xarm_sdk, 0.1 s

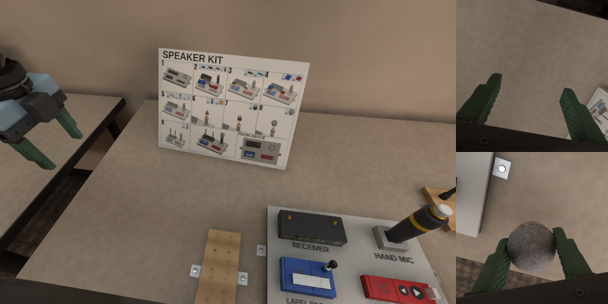R 281 -473 77, 0 0 -100, 52 -86 0, 49. L 415 360 213, 0 0 -100, 100 0 0, 69. Base. Camera 206 10 486, 66 9 -75, 13 -99 0
right.set_servo_cartesian([281.3, -473.4, 77.4, -179.9, -0.2, 31.1])
right.set_gripper_position(375)
left.set_servo_cartesian([414.7, 359.6, 213.0, 179.9, -0.1, 90.2])
left.set_gripper_position(535)
base.move(0.0, 0.0, 0.0)

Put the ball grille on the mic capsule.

right.set_servo_cartesian([295.9, -454.3, 106.4, -179.9, -0.2, 54.1])
right.set_gripper_position(298)
left.set_servo_cartesian([414.6, 359.7, 211.9, 180.0, -0.1, 90.2])
